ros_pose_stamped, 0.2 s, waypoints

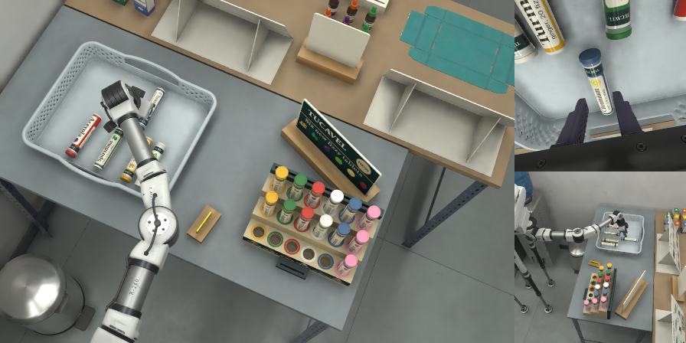R 988 114 943, 37 -9 -93, 22 98 0, 35. Base. Camera 244 -262 2494, 37 1 -93, 19 -98 7
pose: {position: {x: 0.9876, y: 0.1142, z: 0.9435}, orientation: {x: 0.109, y: 0.975, z: -0.022, w: 0.191}}
gripper: {position: 0.0350}
base: {forward: 0.0000, left: 0.0000, turn_left: 0.000}

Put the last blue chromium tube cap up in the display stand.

pose: {position: {x: 0.9874, y: 0.1127, z: 0.9125}, orientation: {x: 0.114, y: 0.975, z: -0.017, w: 0.192}}
base: {forward: 0.0001, left: 0.0000, turn_left: 0.000}
